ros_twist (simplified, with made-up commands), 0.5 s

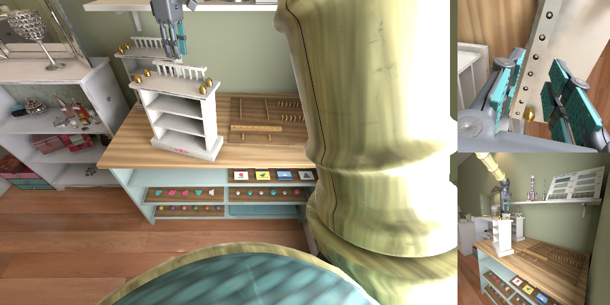R 815 -153 400, 1 1 -100, -74 68 0, 32. Base. Camera 123 -33 614, 63 -29 -73, -42 -91 0

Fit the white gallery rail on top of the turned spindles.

twist: {linear: {x: -0.073, y: 0.119, z: 0.060}, angular: {x: 0.14, y: -0.02, z: 0.00}}
gripper: {position: 0.075}
cmd_vel: {linear: {x: 0.000, y: 0.000}, angular: {z: 0.000}}
